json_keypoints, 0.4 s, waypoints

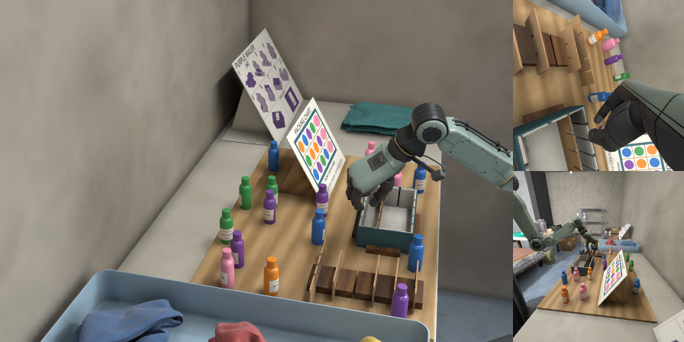R 544 -207 118, -21 -41 -89, 97 -17 -16, 4, tips 20 40 148, 21 73 150, 8 53 89, -13 48 79. Base. Camera 1314 937 908, -35 -82 -46, -92 39 0
{"arm": {"points": [569.3, -158.1, 224.4, 532.2, -204.8, 119.6, 555.8, -208.8, 115.8], "thumb": [19.9, 39.7, 148.2], "index": [21.1, 73.3, 150.0], "middle": [8.2, 52.8, 89.2], "ring": [-13.4, 48.1, 79.5]}, "base": [0.0, 0.0, 0.000]}

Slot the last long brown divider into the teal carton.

{"arm": {"points": [602.4, -118.6, 210.9, 565.7, -189.4, 120.4, 587.9, -184.4, 110.8], "thumb": [19.9, 39.6, 148.3], "index": [21.1, 73.3, 149.9], "middle": [8.2, 52.9, 89.4], "ring": [-13.5, 48.8, 79.1]}, "base": [0.2, 0.0, -0.001]}
